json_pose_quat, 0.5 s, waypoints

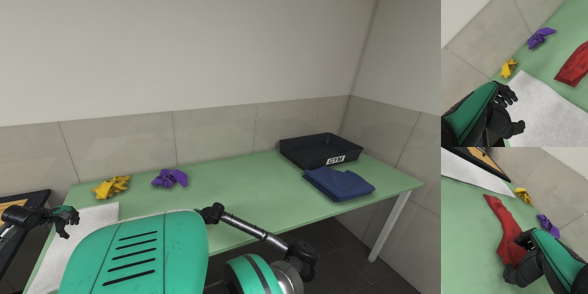R 532 -136 22, 14 11 -98, 81 55 18, 52, tips 15 13 124, 21 81 126, 4 81 125, -12 81 122, -28 83 109. L 578 298 149, 9 -2 -100, -96 25 -9, 44, tips 15 -17 124, 21 -76 125, 4 -76 125, -13 -76 122, -28 -79 109. Base. Camera -134 -38 774, 84 -31 -45, -34 -94 1
{"right": {"position": [0.532, -0.136, 0.022], "rotation": [0.039, 0.466, 0.880, 0.081], "gripper": 0.052, "thumb": [0.015, 0.013, 0.124], "index": [0.021, 0.081, 0.126], "middle": [0.004, 0.081, 0.125], "ring": [-0.012, 0.081, 0.122], "little": [-0.028, 0.083, 0.109]}, "left": {"position": [0.578, 0.298, 0.149], "rotation": [0.030, -0.611, 0.790, -0.033], "gripper": 0.044, "thumb": [0.015, -0.017, 0.124], "index": [0.021, -0.076, 0.125], "middle": [0.004, -0.076, 0.125], "ring": [-0.013, -0.076, 0.122], "little": [-0.028, -0.079, 0.109]}, "base": [0.000, 0.000, 0.000]}

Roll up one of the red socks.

{"right": {"position": [0.535, -0.135, 0.022], "rotation": [0.056, 0.464, 0.877, 0.113], "gripper": 0.031, "thumb": [0.015, 0.026, 0.124], "index": [0.021, 0.068, 0.126], "middle": [0.004, 0.068, 0.125], "ring": [-0.012, 0.069, 0.122], "little": [-0.028, 0.069, 0.109]}, "left": {"position": [0.578, 0.298, 0.150], "thumb": [0.015, -0.017, 0.125]}}
